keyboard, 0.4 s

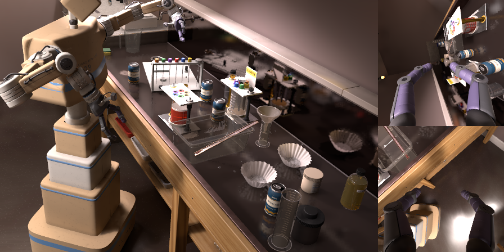R -211 809 1342, 57 82 2, -23 18 -96, 84, tips 0 -51 146, 0 50 146. L 18 708 2180, 23 26 -94, 2 96 27, 36, tips 0 27 146, 0 -26 147. Base. Camera 1059, 3 50 86, 100 -7 0

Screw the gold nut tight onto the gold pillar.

L> a1 r6 w59 k13 q12 j21
